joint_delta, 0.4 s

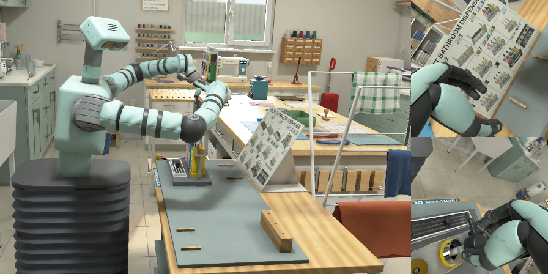R joints 84 29 -52 85 137 -98 -21, 444 49 200, 3 3 -100, -51 86 1, 16, tips 13 24 104, 19 51 105, 5 53 105. L joints 76 85 -47 115 110 -83 56, 497 260 273, 0 0 -100, -94 34 0, 39, tips 13 -13 104, 20 -65 105, 5 -65 105. Torso joints 247. Base. Camera 164 -1729 631, 17 96 -24, 99 -16 5

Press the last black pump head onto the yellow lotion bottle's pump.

R499502500501501499499484t499513496i499497499m500492497 L500500500500500500500501t500500500i500500500m500500500 B500500500
